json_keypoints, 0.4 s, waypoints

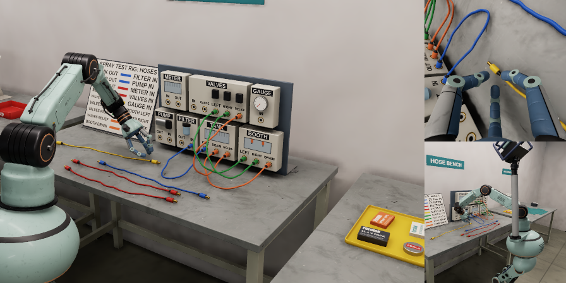R 567 74 47, 5 -65 -76, -7 75 -65, 25, tips 0 -21 146, 18 10 147, -18 10 147. Base. Camera -787 -1092 748, 79 50 -35, 53 -85 1
{"arm": {"points": [560.4, 152.3, 138.2, 568.4, 57.2, 62.1, 565.3, 91.0, 32.8], "thumb": [0.0, -20.7, 146.2], "index": [17.9, 10.1, 146.6], "middle": [-17.5, 9.6, 146.5]}, "base": [0.0, 0.0, 0.000]}

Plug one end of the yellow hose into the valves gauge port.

{"arm": {"points": [564.7, 137.9, 111.7, 571.7, 31.0, 53.1, 569.5, 59.2, 18.5], "thumb": [0.0, -19.9, 146.2], "index": [18.4, 9.4, 146.5], "middle": [-16.9, 9.0, 146.0]}}
